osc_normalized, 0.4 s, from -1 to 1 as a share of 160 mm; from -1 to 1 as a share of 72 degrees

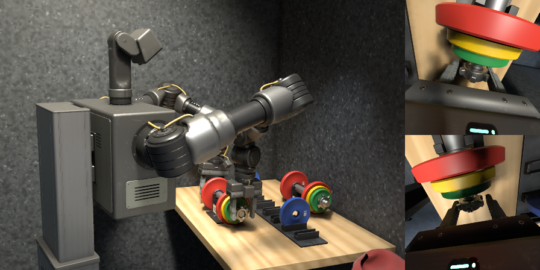R 445 -71 912, 1 3 -100, 98 -22 0, 59. L 512 223 898, -15 0 -99, -97 22 14, 61. Base. Camera -422 -1141 1436, 54 82 -18, 84 -54 2

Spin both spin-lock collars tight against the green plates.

[-0.080, 0.036, -0.189, 0.000, 0.000, 0.000, -0.07, -0.056, 0.021, 0.198, 0.001, 0.002, -0.001, -0.07, 0.003, 0.000, -0.001]
